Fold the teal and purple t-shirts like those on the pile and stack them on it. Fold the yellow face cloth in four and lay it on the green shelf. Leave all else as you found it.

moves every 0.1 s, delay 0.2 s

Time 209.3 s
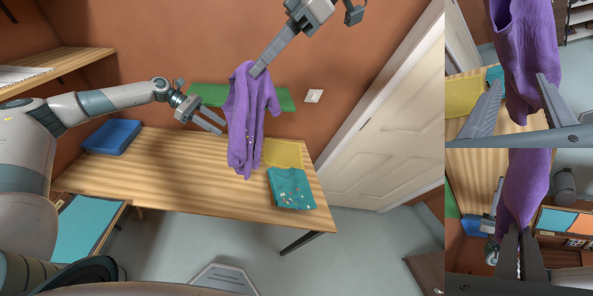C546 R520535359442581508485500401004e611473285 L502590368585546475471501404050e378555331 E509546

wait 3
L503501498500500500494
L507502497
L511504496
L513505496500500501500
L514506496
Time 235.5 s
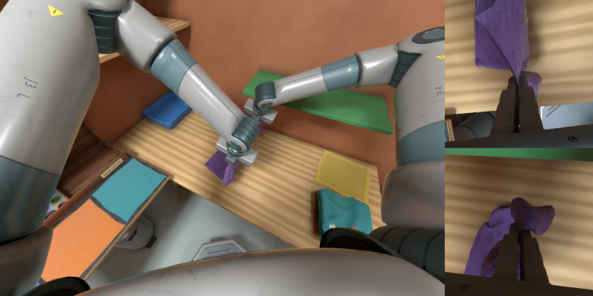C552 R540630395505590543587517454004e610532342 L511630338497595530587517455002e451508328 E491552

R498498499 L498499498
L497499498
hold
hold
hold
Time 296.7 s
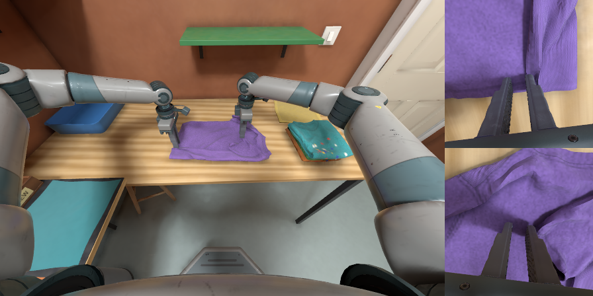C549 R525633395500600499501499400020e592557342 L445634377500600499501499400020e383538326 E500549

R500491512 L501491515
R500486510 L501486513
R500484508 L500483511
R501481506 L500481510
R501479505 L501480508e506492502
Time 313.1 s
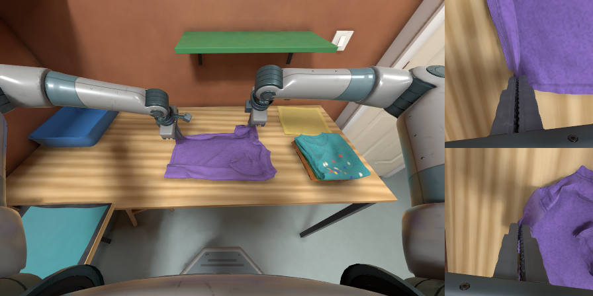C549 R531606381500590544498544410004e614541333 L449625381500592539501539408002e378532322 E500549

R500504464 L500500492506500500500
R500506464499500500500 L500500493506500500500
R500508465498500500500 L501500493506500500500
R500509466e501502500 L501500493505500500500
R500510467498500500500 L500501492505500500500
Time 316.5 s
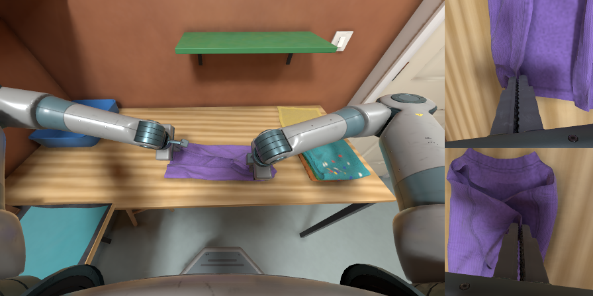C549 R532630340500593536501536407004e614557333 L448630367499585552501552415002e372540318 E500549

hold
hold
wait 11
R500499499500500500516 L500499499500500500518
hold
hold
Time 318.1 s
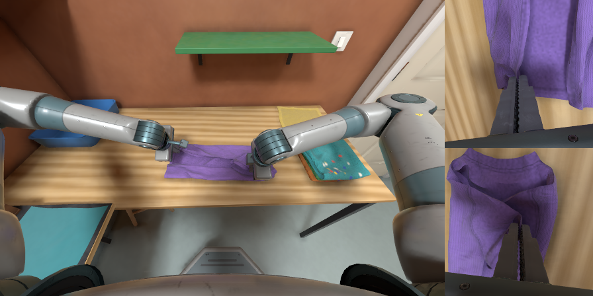C549 R532630340500593536501536407007e614557333 L448631365499586550501550414002e372540318 E500549

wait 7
R501500498497500500500 L500499498496500500500
R501501497495500500500 L500500497492500500500
R501501496492500500500 L500500496489499500500e506486503
R501501495491499500500 L500500495487499500500e506486503
R500500495489499501500 L501500494485500500500
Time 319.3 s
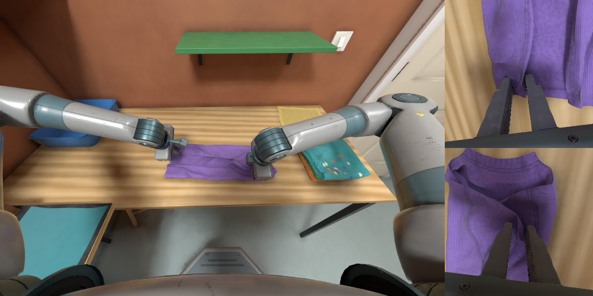C549 R532630339500594533501533406020e614557333 L448631365499588547501547412020e372539318 E500549

R500500494489500501500 L500500493484500500500
R500501493489500500500 L500501493483500500500
R500502493489500500500 L500502492483500500500
R500502492489500500500 L500502491482500500500
R500502490489500500500 L500502489482500500500
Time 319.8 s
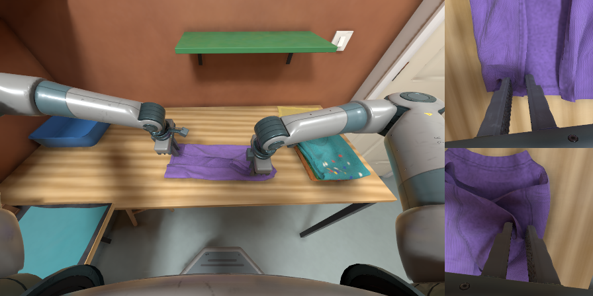C549 R532630337500598518501518402020e616556332 L448631363499597526501526403020e374533319 E500549

R500501485490500500500 L500500483485500500500
R500500481492500500500e500499500 L499499478490500500500e502498501
R499497483495500500500 L499498479494500500500
R498495487 L498497484
R495492493 L499495489
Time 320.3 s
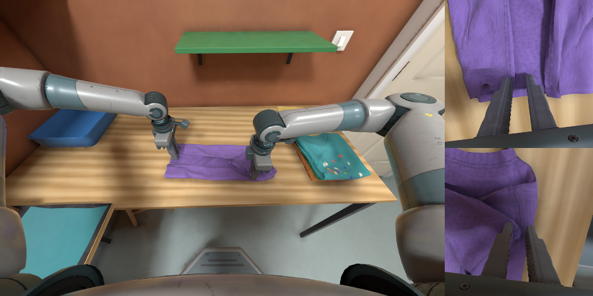C549 R532631332500600502501502400020e616556332 L448632357500600502501502400020e377533321 E500549

R492491495 L499492493
R488488496 L500489494
R485485497 L500486495
R483483497 L500484496
R481482497 L500483497
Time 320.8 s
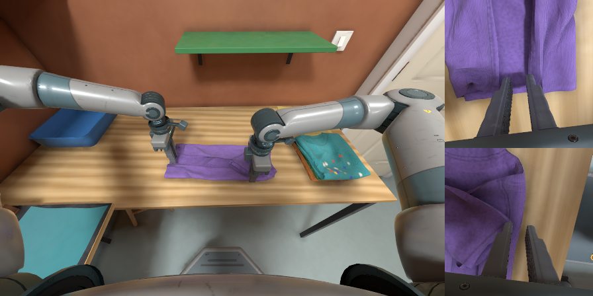C549 R529628329500600500501500400020e613554334 L447630352500600500501500400020e376531320 E500549

R480481498 L500483497
R480481498 L500482497
R481481499 L500482498
R482482499 L500483499
R488487499 L500489499
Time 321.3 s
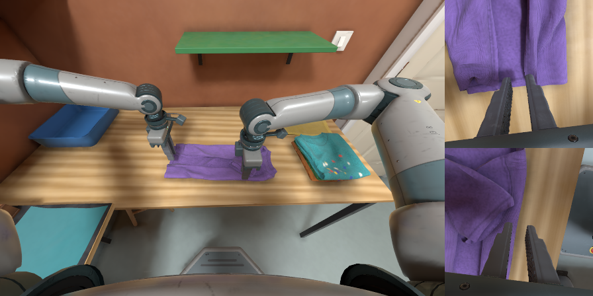C549 R521621328500600500501500400020e605549338 L447623351500600500501500400020e374527318 E500549

L500494499
hold
hold
hold
R497499507500496500522 L500498497500496500522
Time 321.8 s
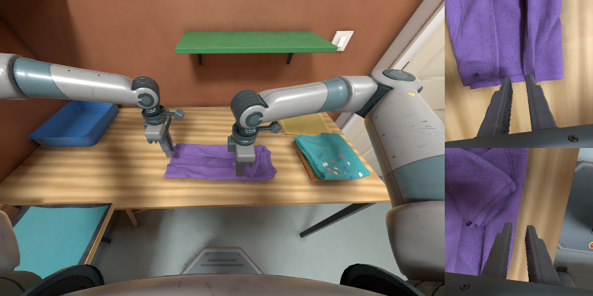C549 R516616328500600500501500400020e600546340 L447619351500600500501500400020e374526317 E500549

R494498514500492500500 L499498494500492500500
R490498520500489500500 L498497492500489500500e497497497
R489498522500487500500 L497497492500488500500e496496496
R487498524500486500500 L498497492500487500500e497498497
R486498525500485501500 L498498491500487500500e497499497
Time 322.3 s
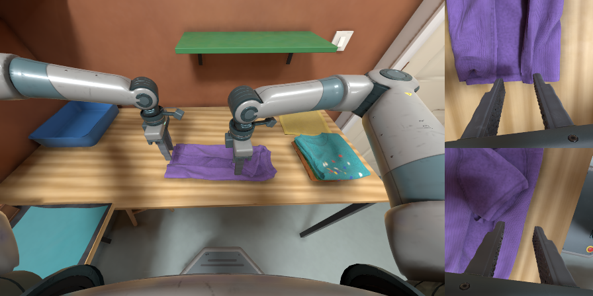C549 R514616333500600500511500401042e598546340 L447619350500600500511500401042e373525316 E500549

R484498526500485501500 L498498490500486500500e496498496
R483498526501484501500 L497498490500485500500
R482498526501483500500 L497497490500484500500
R481498526501482500500 L498498491500483500500
R480498525501482500500 L498498491500483500500
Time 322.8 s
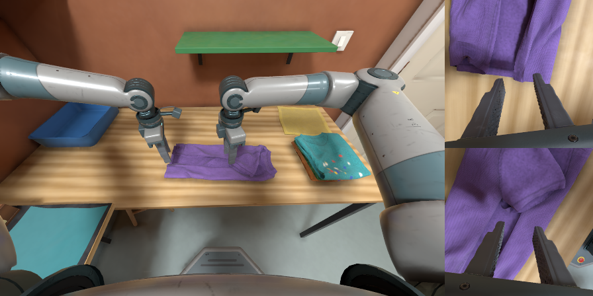C549 R507615344500600499533500406042e593546342 L445618346500600500531500405042e371524314 E500549

R478499524501481500500 L499499491500482500500
R477499523501481500500 L499499491500482500500
R476499522500481501500 L499499491500482500500
R475499520500481501500e472500505 L499499492500482500500
R474499518500480501500 L500499493500481500500
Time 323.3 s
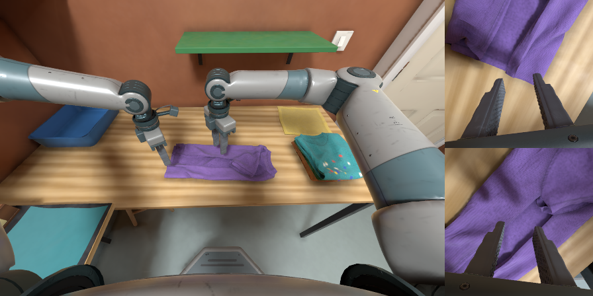C549 R497615356500600500559499419042e582546345 L444618342500600500556500417042e370523312 E500549

R472499515501480500500 L501499493499481499500
R471500514501481499500 L501500493499480499500
R468500514500481498500 L501500494499480498500
R465500513500481498500 L502500495499480498500
R463502512500481498500 L502501495499480497500e497502495
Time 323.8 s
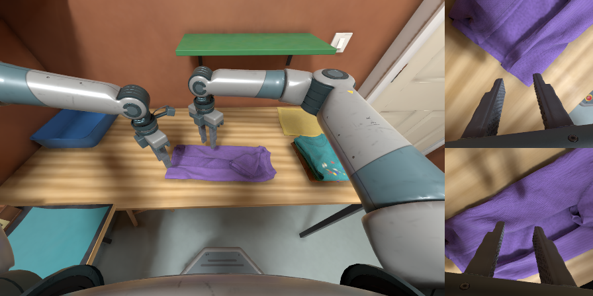C549 R485617363501600499580499440042e569548347 L444619340501600500577499436042e368524311 E500549

R463503511500482498500e452500497 L502502494499481497500
R463504510500482498500e450501496 L502503494499481497500
R463503510500483498500 L502503495499481497500
R465504508500483498500 L503504496499481498500
R467507506500483498500 L502507496499482498500
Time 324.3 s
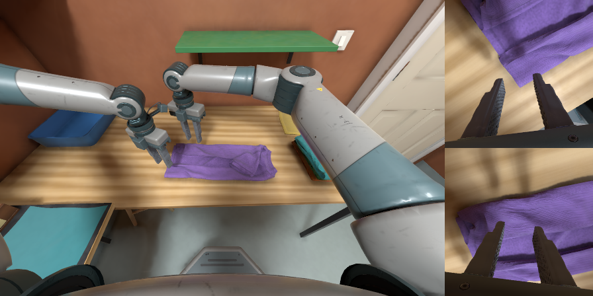C549 R468617368505600498593494465042e549547346 L445619338506600499592494462042e367524309 E500549

R470507505500484498500 L503506497499483498500
R472507504500484498500 L502506497499483498500
R476508502500485499500 L502506498499484498500
R480509501500487499500 L502508498499486498500
R484515500500491499500 L502512499500491499500
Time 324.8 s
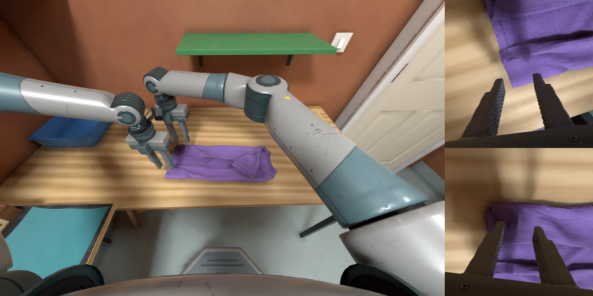C549 R453621371510600499599490492042e526550340 L446624337509600500599491491042e365527308 E500549

R486521499 L502518499500495499500
R489527499 L502522499
R491528499 L502523499
R495520499 L502517499
L501508499
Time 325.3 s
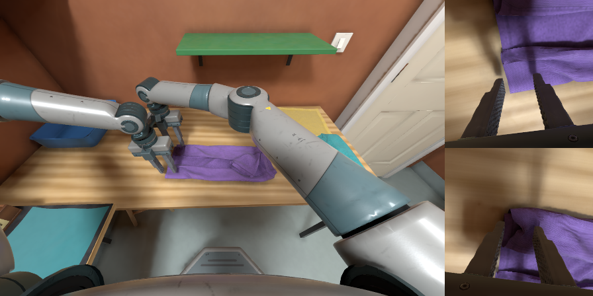C549 R447630372511599499599489500042e518555337 L446631337511599500599489500042e365531309 E500549

hold
hold
hold
hold
L501499500
R502498500 L502499500
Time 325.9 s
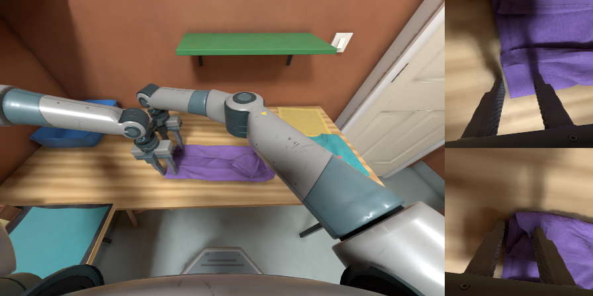C549 R446634372511599500599489499042e516558336 L446634336511599500599489500042e365534310 E500549

hold
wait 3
R501500498
R501501498 L501500499
R501502499 L501502499
R502502499 L501503499
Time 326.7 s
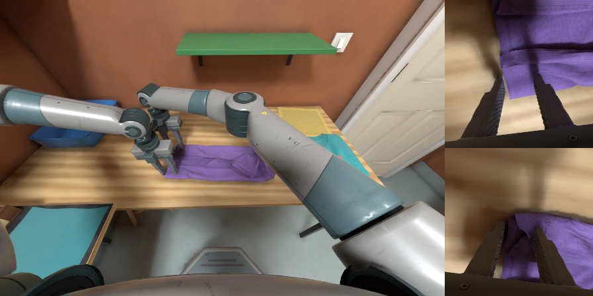C549 R446634372511599500599489499042e516558336 L446634337511599500599489500042e365534310 E500549

R502503499 L501503499
R502503498 L501502499
R501503498 L501502499
R501502499 L501502499
R501502499 L502502499
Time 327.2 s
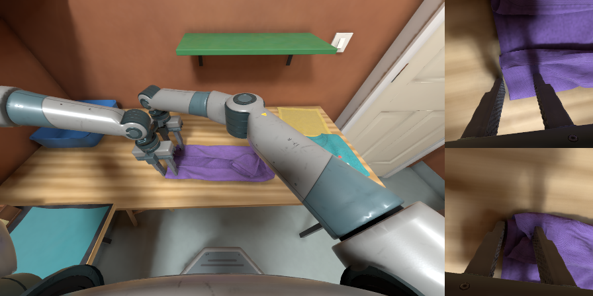C549 R446635372511599500599489499042e516559336 L446635337511599500599489500042e366535311 E500549

R501503499 L502502499
R501503498 L502503499
R502503499 L501503499
L501503499500500500497
L501503499500500500490
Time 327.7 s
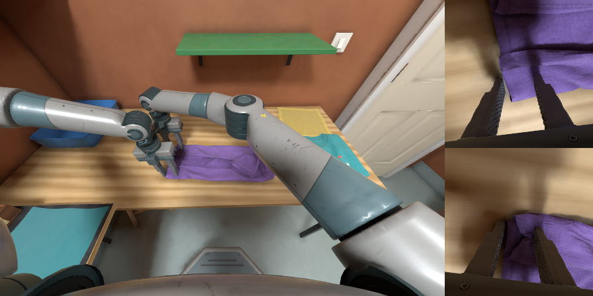C549 R446637372510599500599490499042e516560336 L447637337511599500599489500042e366536311 E500549

L502502499
L501501499500500500509
R502502499500500500496 L502501499500500500505
R503502499
R504501499500500499495 L503501499500500499496
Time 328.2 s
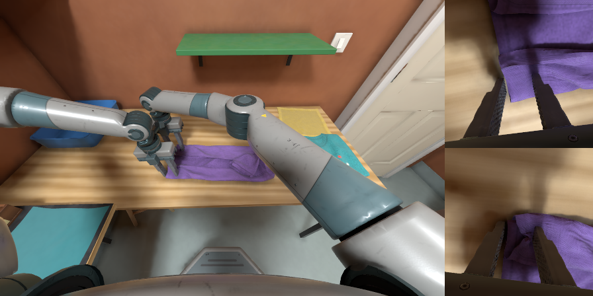C549 R446637372510600500600490499038e516560336 L447637337510599500599490500038e366536312 E500549

R505501499 L504501499
R505501499500500499496 L504501499500500499495
R506501498 L505501499
R506501499500500500496 L505500499500500500496
R506501499 L505500499
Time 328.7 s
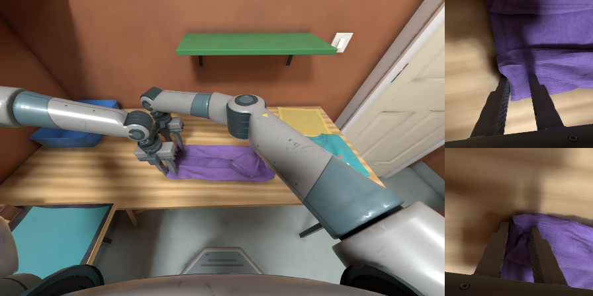C549 R447637372510599500599490499029e518560337 L448637337511599500599489500029e367536313 E500549

R505501499500500500496 L505500499500500500496
R505501499 L504501499
R504501499500500500496 L504501499500500500496
R505501499 L504501499
R504501499500500500496 L504501499500500500496
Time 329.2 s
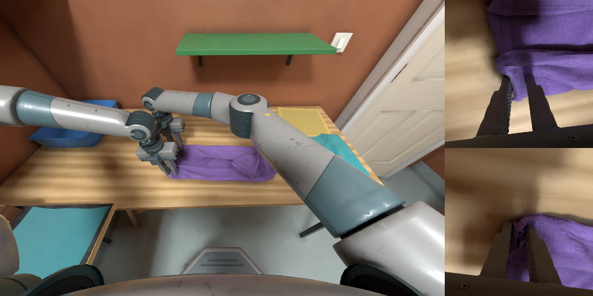C549 R449637372510599500599490499018e519560337 L449637337511599500599489500018e368536313 E500549

R505501499 L504501499
R505502499500500500493 L504501499500500500493
R506501499500500500493 L506501499500500500493
R506502500 L506501499
hold
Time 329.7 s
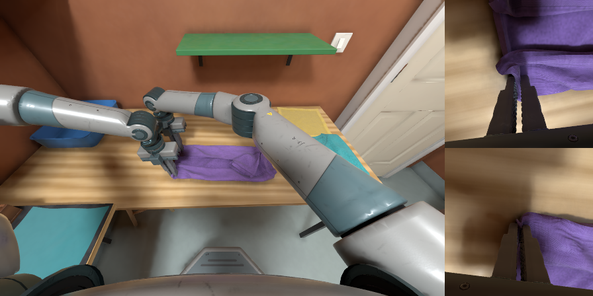C549 R450637372510599500599490499006e521560338 L450637337511599500599489500007e368536314 E500549

hold
hold
R502501499
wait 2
R504495499500500501500 L502495498500500501500
R505489499500500502500 L504489498500500503500
R507482500500500503500 L506482499500501504500
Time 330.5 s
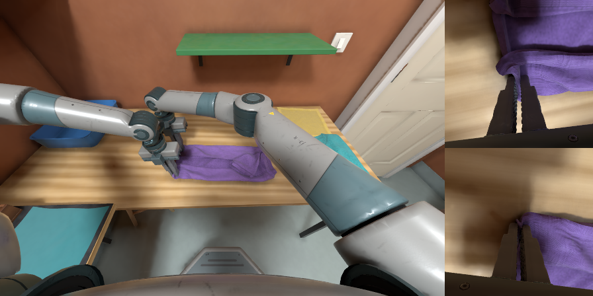C549 R451637372510599500599490499006e522560339 L451637337511599500599489500007e369536315 E500549

R508478499500500504500 L508478499500501504500
R509476499500500504500 L509476499500500504500
R510475498500500504500 L510476498500500505500
R512475499500500505500 L512475499500500505500
R514475498500500505500 L514476499500500506500
